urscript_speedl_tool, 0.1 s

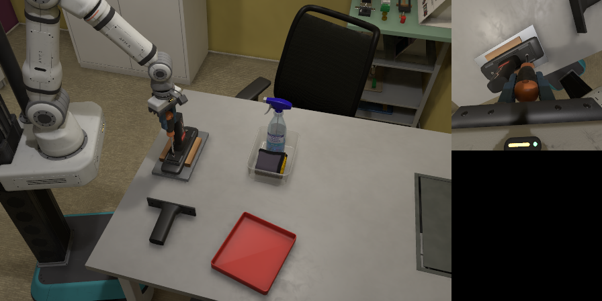R -205 975 1073, 0 100 0, -62 0 -78, 32. Base. Camera 1199, -1 72 69, 100 1 0

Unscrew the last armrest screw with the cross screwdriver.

speedl(in_tool([-0.002, 0.004, 0.000, 0.03, 0.03, -2.02]), a=5)
rq_move(204)
set_base([0.000, 0.000, 0.00])
